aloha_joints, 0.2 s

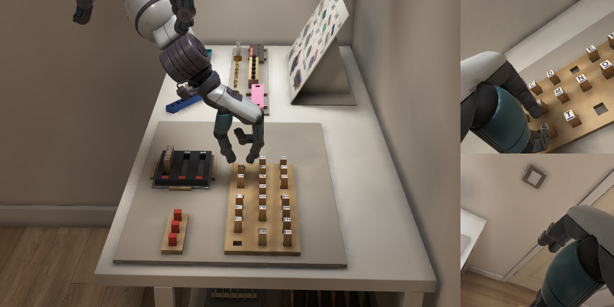R joints 99 50 -64 114 -114 94 -123, 669 -182 522, 0 0 -100, 100 0 0, 119, tips 21 -14 152, 30 130 154, 6 130 155. L joints 98 51 -120 100 37 -51 90, 722 298 76, 0 2 -100, -98 -20 -1, 9, tips 21 -37 153, 24 -79 155, 9 -54 93. Torso joints 552. Camera 984 -1036 768, -19 87 -45, 98 21 -1
[1.712, 0.888, -2.095, 1.741, 0.639, -0.882, 1.573, 0.07, 0.021, -0.037, 0.153, 0.024, -0.079, 0.155, 0.009, -0.054, 0.093, 1.728, 0.873, -1.124, 1.985, -1.992, 1.644, -2.142, 1.00, 0.021, -0.014, 0.152, 0.030, 0.130, 0.154, 0.006, 0.130, 0.155, 0.552]

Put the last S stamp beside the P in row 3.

[1.683, 0.879, -2.088, 1.719, 0.629, -0.871, 1.586, 0.07, 0.021, -0.038, 0.153, 0.024, -0.079, 0.155, 0.009, -0.054, 0.093, 1.728, 0.872, -1.124, 1.985, -1.992, 1.644, -2.142, 1.00, 0.021, -0.014, 0.152, 0.030, 0.130, 0.154, 0.006, 0.130, 0.155, 0.552]
